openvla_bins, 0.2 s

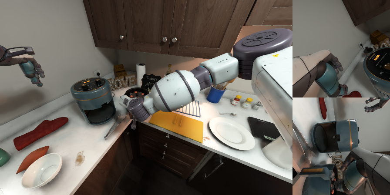R -100 33 679, 19 2 98, -90 -40 18, 23, tips 22 28 153, 23 88 155, 8 54 92. L -549 -96 499, -13 66 74, 51 69 -52, 49, tips 22 -23 153, 30 -93 154, 6 -93 154. Base. Head 0 36. Camera 1546, 0 -81 -59

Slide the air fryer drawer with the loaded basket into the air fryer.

127 147 123 153 116 88 48 128 128 128 128 128 128 128 128 128 128 128 128 128 128 128 105 128 128 128 128 128 128 128 128 128 128 128 128 128 128
